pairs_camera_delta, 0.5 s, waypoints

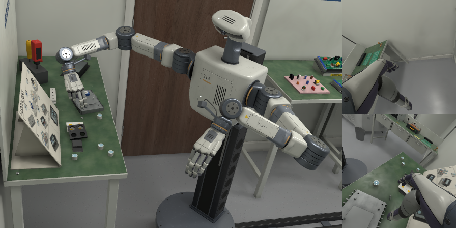R -430 -63 1948, 2 81 58, 46 51 -73, 89, tips 15 -5 124, 24 99 126, 6 99 125, -10 40 66, -21 39 59. L 96 173 1422, -14 84 53, 63 -34 70, 96, tips 15 12 123, 21 -106 124, 4 -106 125, -13 -107 122, -28 -104 102. Base. Camera 1130, 14 -84 -53

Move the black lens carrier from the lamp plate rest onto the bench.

R: position x=+9 y=+48 z=-64 rotation rx=+8.0 ry=-30.9 rz=-23.2 grip=-1 thumb thumb_x=+0 thumb_y=+0 thumb_z=+0 index index_x=+0 index_y=+0 index_z=+0 middle middle_x=+0 middle_y=+0 middle_z=+0 ring ring_x=+0 ring_y=+0 ring_z=-1 little little_x=-1 little_y=+0 little_z=+0 | L: position x=+0 y=+0 z=+0 rotation rx=+0.0 ry=+0.0 rz=+0.0 | base forward=+0 left=+0 turn_left=+0.0
